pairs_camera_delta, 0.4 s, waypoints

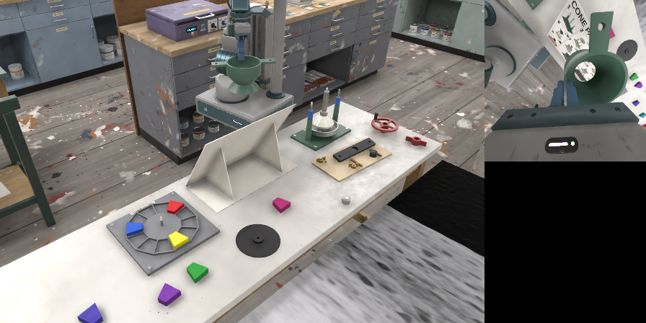R -5 -367 1399, 0 85 53, 17 53 -83, 6. Base. Camera 952, 0 -82 -58

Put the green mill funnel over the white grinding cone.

position x=+0 y=-1 z=-1 rotation rx=-0.5 ry=+0.1 rz=-0.1 grip=-6 | base forward=-108 left=-4 turn_left=+4.4
